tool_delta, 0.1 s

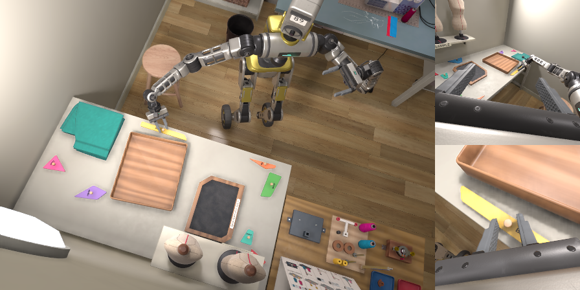R -142 1619 669, 30 77 -56, -88 0 -47, 33. L 632 1148 727, -93 17 -31, -30 6 95, 110. Base. Camera 1648, 10 94 34, 99 -10 0

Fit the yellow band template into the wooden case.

R501500503500500500500 L500500500
